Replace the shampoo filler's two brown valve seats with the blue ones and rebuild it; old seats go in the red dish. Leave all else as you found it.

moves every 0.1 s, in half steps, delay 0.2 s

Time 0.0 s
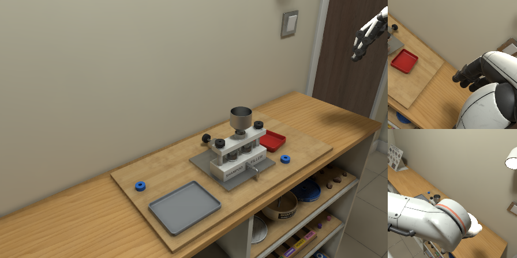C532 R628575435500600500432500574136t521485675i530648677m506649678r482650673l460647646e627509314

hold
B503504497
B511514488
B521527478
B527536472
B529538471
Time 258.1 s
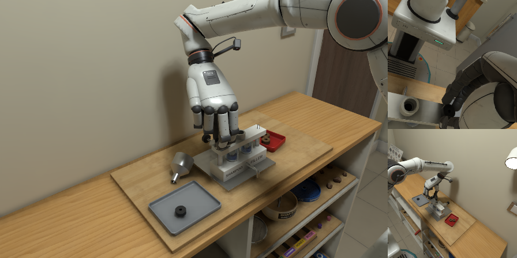C532 R515612407500600500531500405021t520543677i534585677m509586678r486561579l469559572e567529360

R503498499500426500500t500495500i500506500m500507500r500499502l500499502
R501500498500410500500t500494499i500506500m500508500r500500505l500500504
R501500498501400498500m500505500r500499506l501497507
R501500498501396498500t501499500i500503501r500495506l501499504
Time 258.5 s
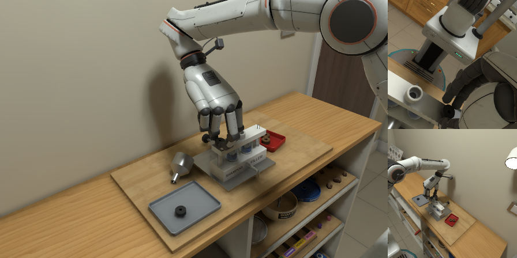C532 R515612407499600500571501429031t520539677i533591677m509592678r486560582l468559574e562529357

R501498498501396498500t501501500r500496506l501498507
R503498499503396499500r500499506l501499505
R504498500503396499500r500501505l501498504
R504496500503396499500r500500503l501500502
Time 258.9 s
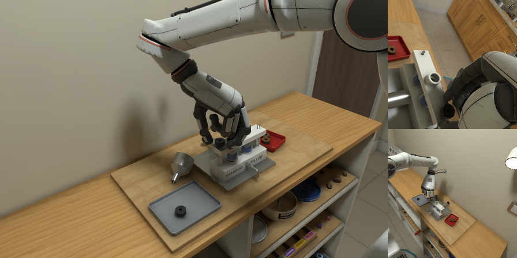C532 R515613407499600500599501511034t521539676i534594678m509594678r486557591l469556583e565522344

R503496499503396499500r500500502l501500501
R503496499502398501500
R503498499500396500500
R503498499502398501500
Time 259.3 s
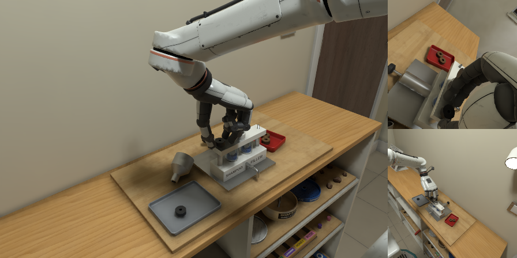C532 R515612407500600500570500572034t521539676i534594678m509594678r486557593l470556584e580513331

R504498497501402503500
R504496497501410503500
R503496499503420504500
R501498498500430504500
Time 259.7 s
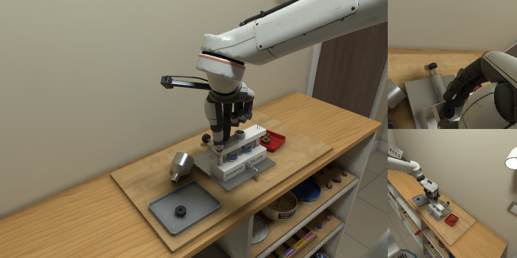C532 R515612407502600499502501600034t521539676i534594678m509594678r486557594l470556584e598509321

R501498498500442504500
R502496501501454503500
R503496499501462503500
R502496501501466503500
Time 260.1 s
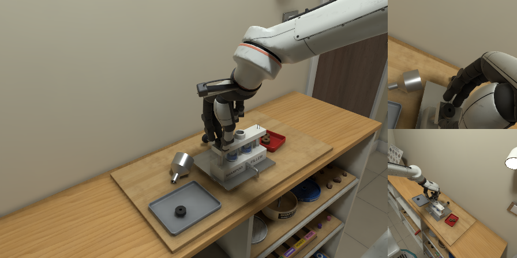C532 R515612406501600500455501589034t521539676i534594678m509594678r486557594l470556584e605509316

R502498501501466503500
R502500501499466502500
R502498501499466502500
R502498501498466504500
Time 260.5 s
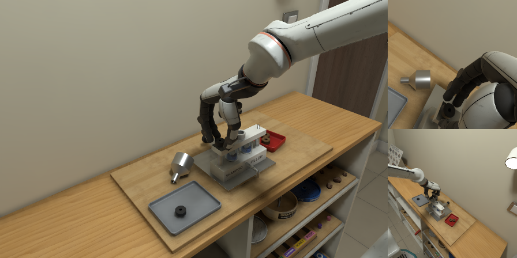C532 R515612406501600501433500574034t521539676i534594678m509594678r486557594l470556584e606509315

R502498501498466504500
R502498501499466502500
R502498501499466502500
R502498501499466502500
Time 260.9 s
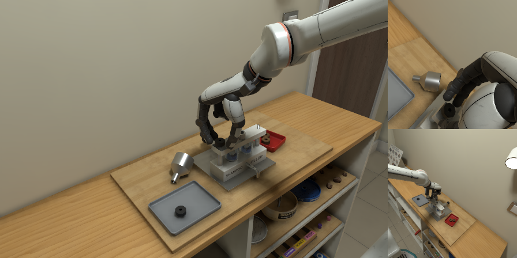C532 R515612406501600501416500554034t521539676i534594678m509594678r486557594l470556584e604509317

R502498501499462502500
R501498503499454502500
R502498501499448502500
R502500501500444500500
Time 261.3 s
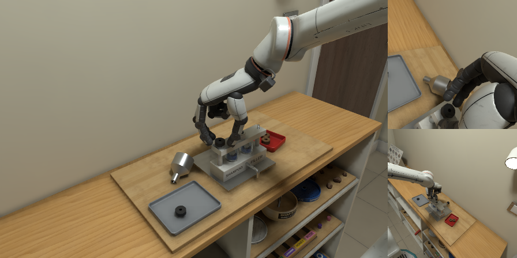C532 R515612407500600501403500524034t521539676i534594678m509594678r486557594l470556584e601509322

R502500501498434499500
R502500501498422499500
R502500501498410499500
R503500499496402498500
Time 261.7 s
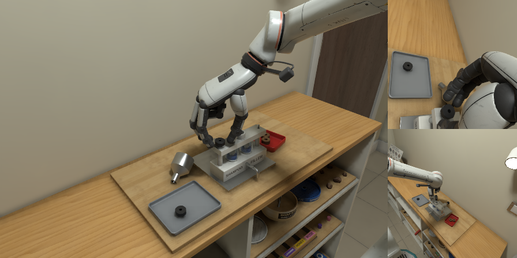C532 R515612407500600502405500470034t521539676i534594678m509594678r486557594l470556584e594511334

R502500501496400498500
R502502501497400496500
R503502499497422496500
R502500501497460496500
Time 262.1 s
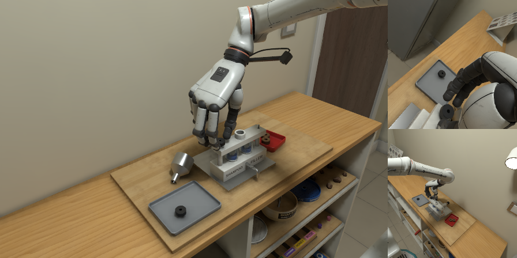C532 R515612407498600502444501417034t521539676i534594678m509594678r486557594l470556584e583518352

hold
hold
hold
hold
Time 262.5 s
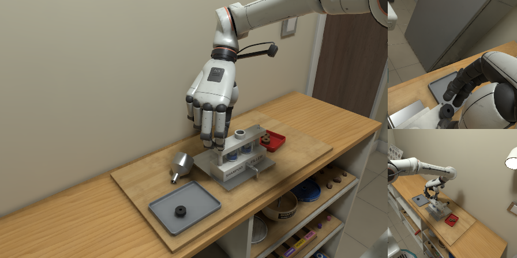C532 R515612407499600501459500409034t521539676i534594678m509594678r486557594l470556584e579521356

Rt500501500i500497500m500498500
R502500496t500504500i500494500m500495500
R502500496500502500500
R503498499t500504500i500494500m500495500
R503498499500502500500t500503500i500494500m500495500
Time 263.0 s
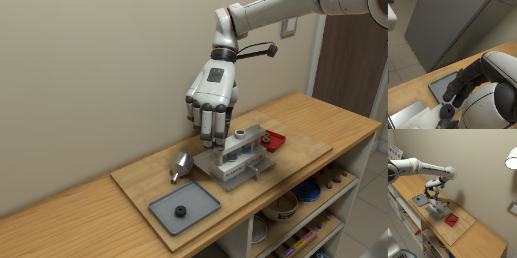C532 R515612407500600500458500409026t521542676i534589678m509590678r486557594l470556584e579521355

R503498499500504500500t500503500i500494500m500495500
Rt500499500i500499499m500495500
R503500499500502500500i500500499m500499500
R503500499500504500500t501507498i499495498m500498498r500500499l500500499
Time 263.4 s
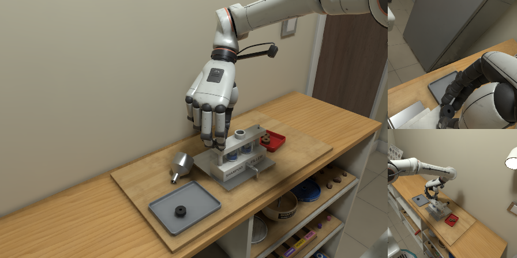C532 R515612407500600500457500410020t521543677i534584679m509585678r486557594l470556584e579521355

R503498499500514500500t501513497i499492498m500495497r500500496l500500496
R503498499500550500500l501500496
R503498499502584501500t501512497i499493498r500500496l501501496
R503496499502600501500t502513497i498492498m500495498r500500496l501501496
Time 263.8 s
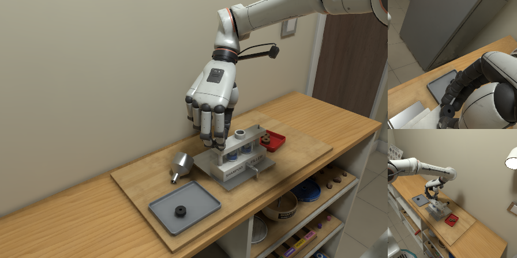C532 R515613407501600500441500419017t521545676i534583678m509584677r486557590l470556581e582519353

R503496499501602503500t502514497i498491498m500494498r500500496
R503498499503596504500t503516495i498490497m499493497r500501496l500501497
R504498497504588502500t503517495m499493497r500501496l500501497
R504498497504576502500r500501496l500501497
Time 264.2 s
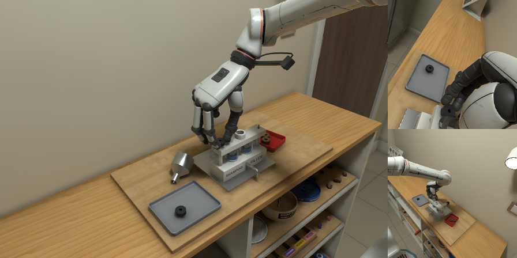C532 R515612407501600498404501472017t520545676i534583678m509584677r486557586l470557577e594511336

R503498499504560502500r499501496l500501497
R503498499504552500500
R503498499504550500500
R504498497503548499500i497489496r500502499l500501499
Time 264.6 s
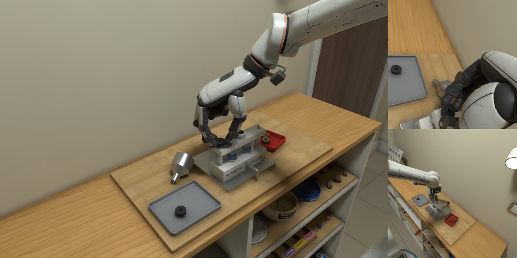C532 R515612407500600499405501530016t521546676i534583678m508584677r486558581l469559573e601509323

R503498499503542499500
R503498499503536499500
R503498499503534499500r499502499
R503500499501534498500
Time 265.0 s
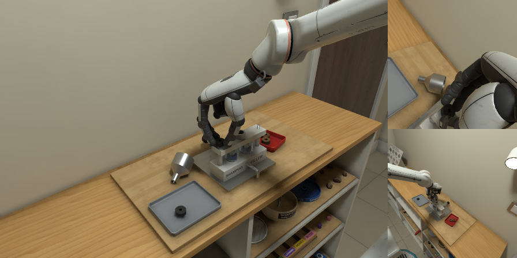C532 R515612407500600500420500559016t521546676i534583678m508584677r486560580l469560572e604509317

R503500499501534498500
R503500499501534498500
R504498500501536498500
R504498500501536498500
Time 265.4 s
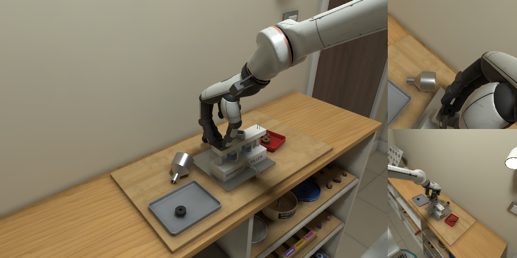C532 R515612407500600500438500578016t521546676i534583678m508584677r485561579l469560572e606509315

R503500499501536498500
R503500499501536498500
R504498500500540500500
R504498500500552500500
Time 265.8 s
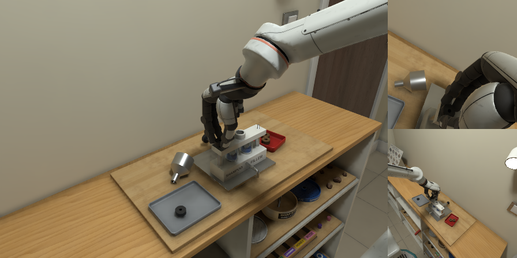C532 R515612407500600500458500591016t521546676i534583678m508584677r485561579l469560572e606509316

R504498500501566498500
R503498499499578497500
R503498499499588497500
R503498499499594497500m500495498
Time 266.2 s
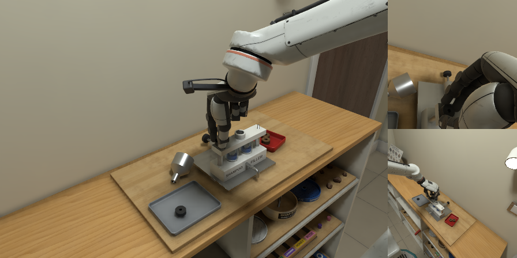C532 R515612407499600500509500600016t522546676i534583678m508583677r485561579l469560572e598509321

R503498499499600497500
R504498500498602499500
R503498499498602499500
R503498499496602498500
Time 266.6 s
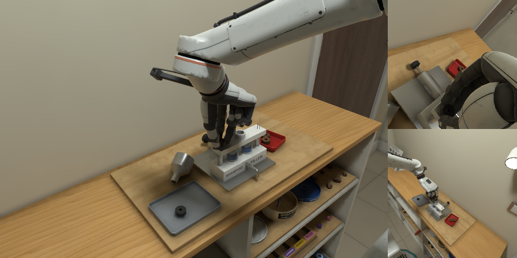C532 R515612407499600501568499573016t522546676i534583678m508583677r485561579l469560572e579513332

R504498500496602500500
R504498500497602501500
R503498499497602501500
R503498499496602503500
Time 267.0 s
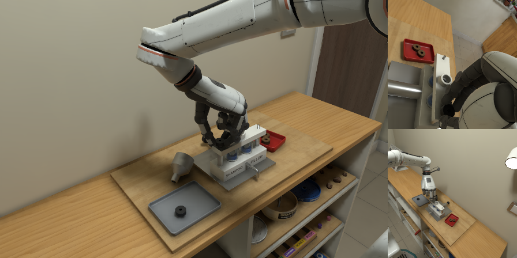C532 R515612407500600502600500503016t521545676i534583678m508583677r485561579l469560572e564523345

R503498499496602503500
R503498499496600503500
R503496499498596504500
R503496499498588504500
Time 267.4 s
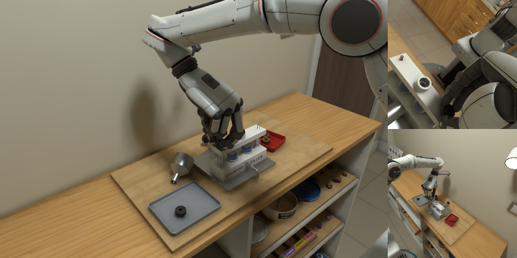C532 R515613407502600502573500432016t521546676i534583678m508583677r485561579l469560572e562530357

R503496499497558505500
R503496499499522506500
R503496499
hold
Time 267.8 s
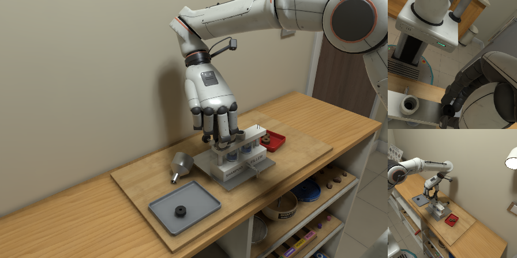C532 R515613407502600500527500404016t521545676i534583678m508583677r485561579l469560572e567529360

Rt502514496i498490496m500496499
R503498499499498502500t501506499i499496499m500498500
Rt500499500i500501500m500500499
R503498499500494500500t500499500m500501500
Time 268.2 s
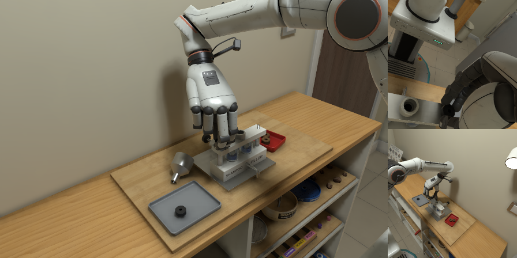C532 R515613407500600500527500404017t521545676i534583678m508584677r485561579l469560572e567529360

R503498499502488501500t500499500i500502500m500502500
R501500498502464501500t500498500i500502500m500503500
R503500499500432500500t500496500i500505500m500506500r500500501l500500501
R503500499501410498500t500493500i500509500m500509500r500499502l500500504
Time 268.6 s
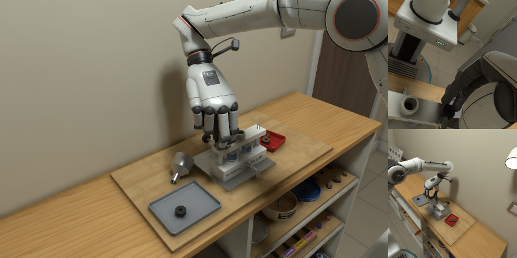C532 R515612407500600500535501406021t521543677i534585678m508585677r485561579l469560572e565529359

R501500498501402498500t500496500m501506501r500497508l501497507
R501498498501398498500t501500500i500504500r500498505l502496508
R503498499501396498500t500502500r500498509l501497506
R503498499501396498500r500499507l501500502
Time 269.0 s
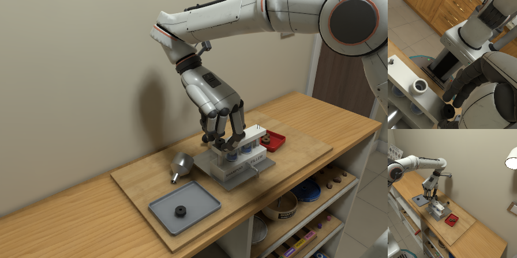C532 R515613407499600500591501459035t521538677i534594678m509594678r485558586l469557579e562527352

R503498499501394498500r500499506l501500503
R503496499503396499500
R503496499503398499500
R503496499503398499500l500500501
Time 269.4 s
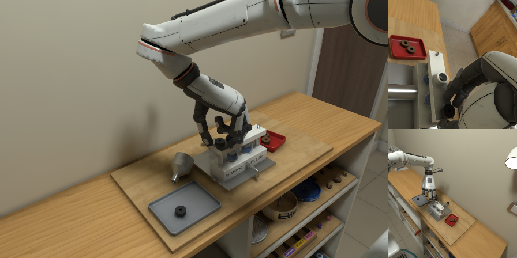C532 R515613407500600499593500536033t521539677i534594678m509594678r486557593l470556583e570518338

R503498499502396501500
R505498498501398503500
R505498498501400503500
R504496497501408503500
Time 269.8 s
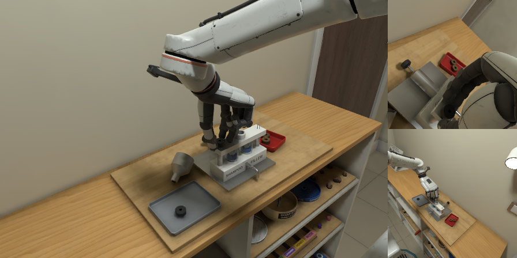C532 R515613407501600499540500591033t521539677i534594678m509594678r486557593l469556584e589510327

R502496496503418504500
R503498499503426504500
R503498499501438503500
R502498501501452503500
